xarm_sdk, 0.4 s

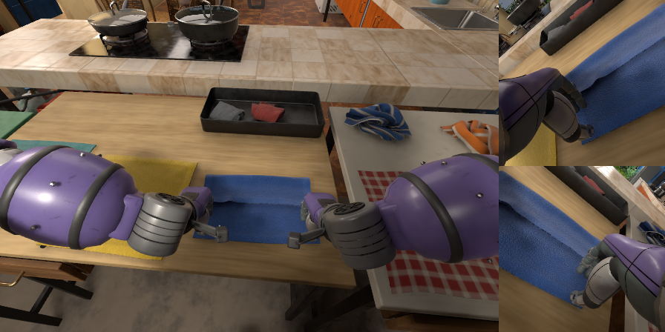R 396 -135 833, 0 0 -100, 100 -4 0, 32, tips 15 23 124, 21 70 125, 4 70 125, -12 70 122. L 411 104 832, 0 0 -100, -100 4 0, 31, tips 15 -24 124, 21 -70 125, 4 -70 125, -12 -71 122. Base. Head 0 49. Camera 166 0 1306, 66 0 -75, 0 -100 0
right.set_servo_cartesian([395.8, -135.4, 832.9, -179.9, 0.1, 87.7])
right.set_gripper_position(285)
right.move_thumb(14.9, 23.2, 124.1)
right.move_index(21.1, 70.3, 125.3)
right.move_middle(4.0, 70.4, 125.3)
right.move_ring(-12.2, 70.4, 121.6)
left.set_servo_cartesian([410.6, 104.0, 832.5, -179.9, 0.2, -92.0])
left.set_gripper_position(277)
left.move_thumb(15.4, -23.5, 124.0)
left.move_index(20.7, -69.6, 125.4)
left.move_middle(3.7, -70.0, 125.2)
left.move_ring(-12.4, -70.8, 121.7)
base.move(0.0, 0.0, 0.0)
head.move(0.1, 48.7)

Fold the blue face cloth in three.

right.set_servo_cartesian([392.2, -137.2, 819.9, -179.8, 0.1, 87.6])
right.set_gripper_position(288)
right.move_thumb(15.1, 22.5, 124.0)
right.move_index(21.0, 70.3, 125.3)
right.move_middle(4.0, 70.8, 125.7)
right.move_ring(-12.1, 70.2, 121.9)
left.set_servo_cartesian([409.2, 104.3, 820.5, -180.0, 0.2, -92.2])
left.set_gripper_position(278)
left.move_thumb(15.3, -23.7, 124.0)
left.move_index(20.7, -70.5, 125.4)
left.move_middle(3.7, -69.9, 125.2)
left.move_ring(-12.2, -70.6, 121.3)
base.move(0.0, 0.1, 0.0)
